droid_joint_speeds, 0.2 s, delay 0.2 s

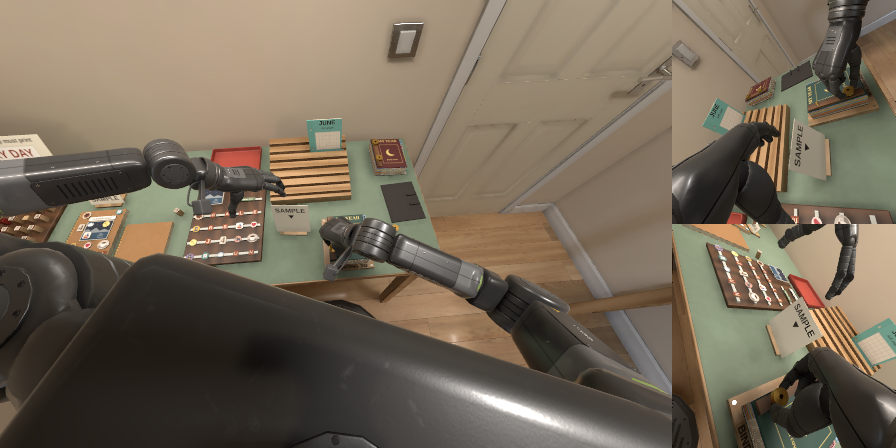R joints 38 17 -79 113 25 -68 27, 280 98 76, 0 -1 -100, 49 87 -1, 8, tips 16 31 124, 15 64 125, 7 44 69, -10 40 61, -21 40 55. L joints 95 94 -121 128 79 -34 -9, 307 314 163, 0 0 -100, -73 68 0, 96, tips 15 23 117, 21 -117 118, 4 -118 119, -13 -118 115, -28 -115 94. Torso joints 396. Base. Head 17 62. Camera 51 21 669, 45 14 -88, 29 -96 0

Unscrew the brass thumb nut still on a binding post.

[0.55, -0.23, -0.27, -0.68, 1.90, 0.03, -2.47, 1.00, 0.000, 0.000, 0.000, 0.000, 0.000, 0.000, 0.000, 0.000, 0.000, 0.000, 0.005, -0.007, 0.000, 0.000, 0.000, 0.00, 0.00, 0.00, 0.00, 0.00, 0.00, 0.01, 0.00, 0.000, 0.000, 0.000, 0.000, 0.000, 0.000, 0.000, 0.000, 0.000, 0.000, 0.000, 0.000, 0.000, 0.000, 0.000, 0.000, 0.000, 0.000, 0.00, 0.00, 0.00]
